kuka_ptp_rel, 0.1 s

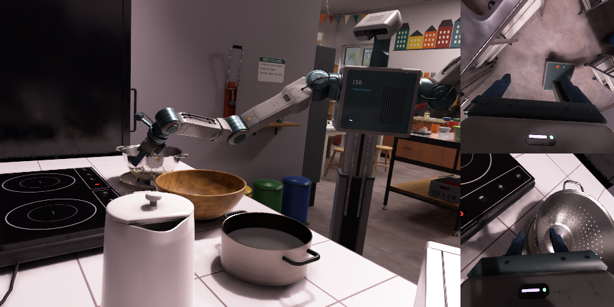R joints 34 51 57 -1 -97 51, 494 -855 120, -26 -62 -74, -94 0 34, 51. L joints -13 145 121 136 -53 21, 450 377 331, 0 0 -100, 0 -100 0, 110. Torso joints 825. Camera 1624 -300 413, -96 -19 -20, -20 98 7

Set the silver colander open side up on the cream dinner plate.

R: PTP_REL {A1 -0.75, A2 1.00, A3 3.51, A4 1.29, A5 -1.01, A6 -0.10}
R: GRIP(57.0)
L: PTP_REL {A1 0.06, A2 -0.01, A3 0.06, A4 -0.03, A5 0.00, A6 0.04}
